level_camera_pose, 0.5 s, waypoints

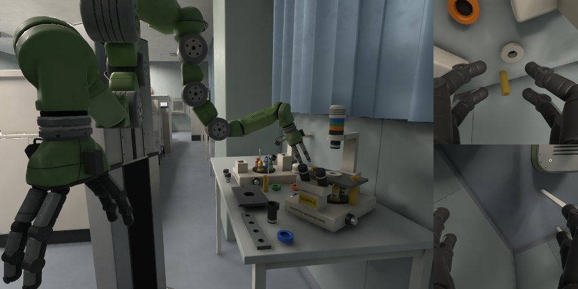R -200 189 301, 0 100 0, 38 0 93, 126, tips 18 -74 147, 18 74 147, -18 74 147, -18 -74 147. L 408 255 1046, 46 89 2, 22 -13 97, 44, tips 19 30 146, 18 -30 146, -18 -30 146, -18 30 147. Base. Camera 1195, 0 17 99, 100 2 0
R450547325500600500538500593126t500500500i500500500m500500500r500500500 L602564512546589502522487597044t500500500i500500500m500500500r500500500 B500500500

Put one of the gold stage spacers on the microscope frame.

L636577504567570526464500593044i500499500m500501500
